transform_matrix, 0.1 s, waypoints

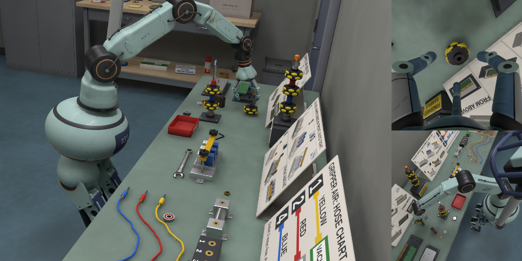R 527 403 93, 25 8 -97, 92 30 26, 87, tips 0 -52 147, 45 26 147, -45 26 146. Base. Camera 634 -1489 755, -16 89 -42, 97 21 8
matrix: -0.306 0.919 0.247 0.527 0.952 0.295 0.079 0.403 0.000 0.259 -0.966 0.093; gripper: 0.087; thumb: 0.000 -0.052 0.147; index: 0.045 0.026 0.147; middle: -0.045 0.026 0.146
base: 0.000 0.000 0.000

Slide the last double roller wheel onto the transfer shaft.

matrix: -0.306 0.919 0.249 0.531 0.952 0.295 0.080 0.404 0.001 0.261 -0.965 0.081; gripper: 0.088
base: -0.001 0.000 0.000
